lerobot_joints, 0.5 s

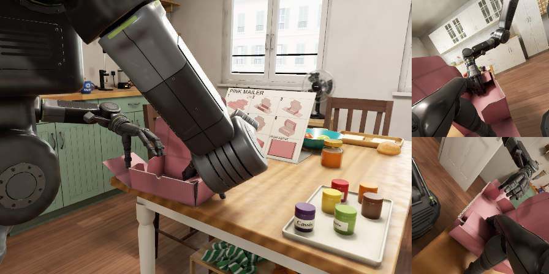R joints 32 19 -38 75 -113 76 104, 444 -78 17, 7 1 -100, -16 99 0, 96, tips 16 -13 123, 21 98 126, 4 106 125, -12 107 122, -28 105 102. L joints 27 38 -39 79 113 -67 -76, 403 133 79, -14 -49 -86, -18 87 -46, 96, tips 15 12 123, 21 -106 124, 4 -106 126, -13 -107 121, -28 -104 102. Torso joints 352. Base. Camera -186 -553 353, 78 58 -22, 60 -80 1
{"right_j1.pos": 32.2, "right_j2.pos": 18.8, "right_j3.pos": -38.4, "right_j4.pos": 74.7, "right_j5.pos": -112.8, "right_j6.pos": 76.3, "right_j7.pos": 104.2, "right_grip.pos": 100, "right_thumb_x.pos": 15.6, "right_thumb_y.pos": -12.8, "right_thumb_z.pos": 122.8, "right_index_x.pos": 20.8, "right_index_y.pos": 98.4, "right_index_z.pos": 125.8, "right_middle_x.pos": 4.1, "right_middle_y.pos": 106.2, "right_middle_z.pos": 125.1, "right_ring_x.pos": -12.5, "right_ring_y.pos": 106.8, "right_ring_z.pos": 121.7, "right_little_x.pos": -28.2, "right_little_y.pos": 104.9, "right_little_z.pos": 101.9, "left_j1.pos": 27.0, "left_j2.pos": 38.4, "left_j3.pos": -39.4, "left_j4.pos": 78.9, "left_j5.pos": 113.3, "left_j6.pos": -67.2, "left_j7.pos": -75.7, "left_grip.pos": 100, "left_thumb_x.pos": 15.3, "left_thumb_y.pos": 11.9, "left_thumb_z.pos": 123.1, "left_index_x.pos": 21.2, "left_index_y.pos": -105.9, "left_index_z.pos": 124.1, "left_middle_x.pos": 4.4, "left_middle_y.pos": -106.2, "left_middle_z.pos": 125.6, "left_ring_x.pos": -12.5, "left_ring_y.pos": -107.3, "left_ring_z.pos": 121.3, "left_little_x.pos": -28.2, "left_little_y.pos": -104.3, "left_little_z.pos": 102.3, "t1.pos": 351.7, "forward.pos": 0.0, "left.pos": 0.0, "turn_left.pos": 0.0}

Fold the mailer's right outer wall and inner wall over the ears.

{"right_j1.pos": 32.2, "right_j2.pos": 18.8, "right_j3.pos": -38.6, "right_j4.pos": 74.5, "right_j5.pos": -113.2, "right_j6.pos": 76.1, "right_j7.pos": 104.2, "right_grip.pos": 100, "right_thumb_x.pos": 14.6, "right_thumb_y.pos": -11.9, "right_thumb_z.pos": 122.8, "right_index_x.pos": 20.8, "right_index_y.pos": 92.1, "right_index_z.pos": 126.9, "right_middle_x.pos": 4.0, "right_middle_y.pos": 106.8, "right_middle_z.pos": 125.1, "right_ring_x.pos": -12.4, "right_ring_y.pos": 106.7, "right_ring_z.pos": 121.9, "right_little_x.pos": -28.2, "right_little_y.pos": 105.0, "right_little_z.pos": 102.0, "left_j1.pos": 27.8, "left_j2.pos": 37.2, "left_j3.pos": -41.0, "left_j4.pos": 77.7, "left_j5.pos": 112.6, "left_j6.pos": -65.9, "left_j7.pos": -75.7, "left_grip.pos": 100, "left_thumb_x.pos": 15.3, "left_thumb_y.pos": 11.3, "left_thumb_z.pos": 123.1, "left_index_x.pos": 21.2, "left_index_y.pos": -106.0, "left_index_z.pos": 123.9, "left_middle_x.pos": 4.4, "left_middle_y.pos": -106.0, "left_middle_z.pos": 125.6, "left_ring_x.pos": -12.6, "left_ring_y.pos": -107.5, "left_ring_z.pos": 121.3, "left_little_x.pos": -28.2, "left_little_y.pos": -105.0, "left_little_z.pos": 102.3, "t1.pos": 352.2, "forward.pos": 0.1, "left.pos": -0.1, "turn_left.pos": 0.0}
